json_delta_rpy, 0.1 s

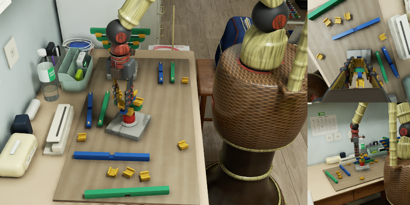R 569 135 176, 0 0 -100, 92 -40 0, 29. Camera 493 1158 955, -3 -79 -61, -100 4 0

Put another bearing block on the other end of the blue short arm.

{"arm": {"position": {"x": 0.4, "y": -0.1, "z": -1.8}, "grip": 0.01}}
